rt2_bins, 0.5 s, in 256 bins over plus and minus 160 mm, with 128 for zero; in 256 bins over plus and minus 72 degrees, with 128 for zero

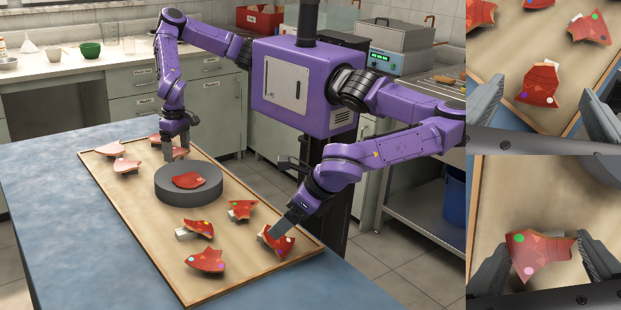R 438 -150 40, -4 -1 -100, 91 41 -4, 82. L 479 387 98, 17 -53 -83, -90 -42 9, 94. Base. Camera 1079 984 672, -54 -71 -44, -80 60 1

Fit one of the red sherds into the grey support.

0 133 168 183 132 132 86 52 128 128 128 128 128 128 0 128 128 128
